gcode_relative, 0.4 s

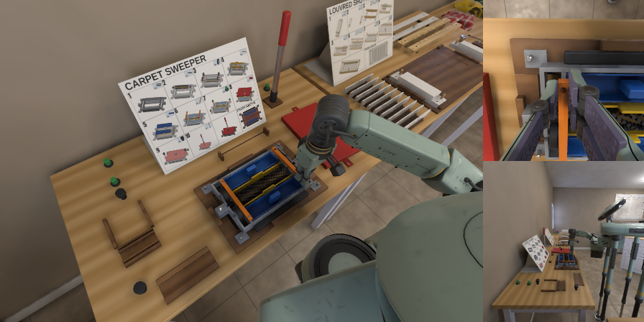R 504 -81 78, 0 0 -100, -35 94 0, 11. Base. Camera 192 209 694, 55 -17 -82, -26 -96 2

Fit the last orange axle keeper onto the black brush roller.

G91 G1 X0.3 Y0.0 Z-8.1 A0.0 B0.0 C0.0 S7.6
